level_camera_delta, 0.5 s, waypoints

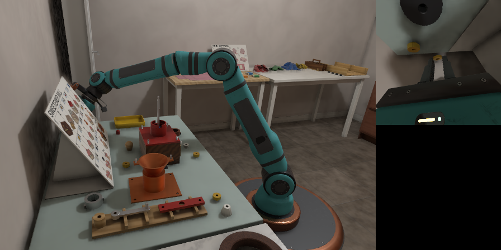R -502 458 1055, -54 71 -45, 64 0 -77, 21. Base. Camera 506, 2 39 92, 100 -4 0

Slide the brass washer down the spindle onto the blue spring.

R607407514500501500490 B500500500
